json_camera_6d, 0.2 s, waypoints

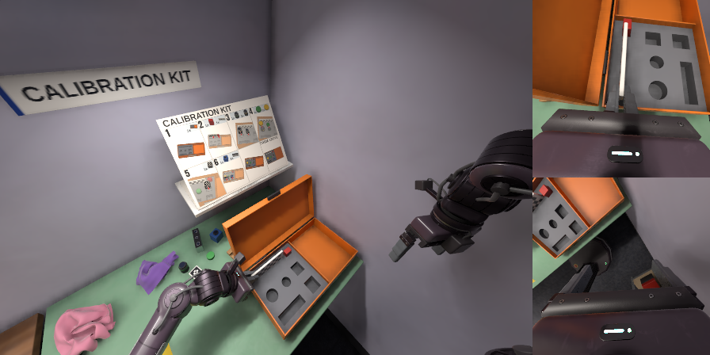R 370 183 435, 0 78 63, 99 -9 12, 110. L -45 354 636, 53 30 80, 63 48 -60, 7. Base. Head -9 39. Camera 740, 0 -78 -63
{"right": {"position": [0.370, 0.183, 0.435], "rotation": [-0.149, -0.621, 0.770, 0.989, -0.093, 0.116], "gripper": 0.110}, "left": {"position": [-0.045, 0.354, 0.636], "rotation": [0.567, -0.821, -0.063, 0.634, 0.484, -0.602], "gripper": 0.007}, "base": [0.000, 0.000, 0.000], "head": [-0.150, 0.680]}

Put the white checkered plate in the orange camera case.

{"right": {"position": [0.370, 0.183, 0.435], "rotation": [-0.149, -0.622, 0.769, 0.989, -0.093, 0.116], "gripper": 0.110}, "left": {"position": [-0.045, 0.358, 0.639], "rotation": [0.565, -0.822, -0.065, 0.635, 0.484, -0.602], "gripper": 0.000}, "base": [0.000, 0.000, 0.000], "head": [-0.150, 0.680]}
